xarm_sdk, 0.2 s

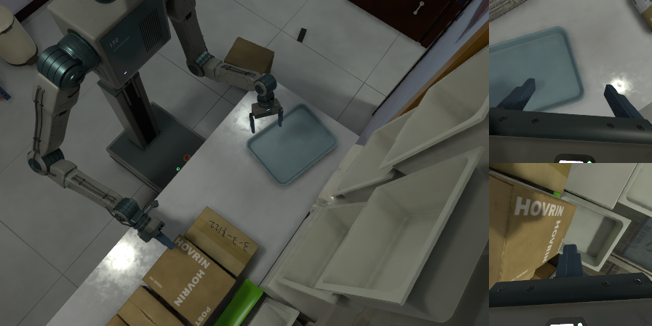R 590 -438 260, 93 0 -38, 34 45 83, 0. L 587 184 246, 35 -26 -90, -60 -80 0, 110. Camera 834 -462 1614, -15 31 -94, 80 59 7
right.set_servo_cartesian([590.3, -438.0, 259.7, 114.4, 24.5, 100.6])
right.set_gripper_position(0)
left.set_servo_cartesian([586.7, 183.8, 246.3, -179.9, -25.7, -37.0])
left.set_gripper_position(850)

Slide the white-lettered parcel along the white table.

right.set_servo_cartesian([610.4, -449.4, 258.4, 120.5, 9.4, 94.4])
right.set_gripper_position(2)
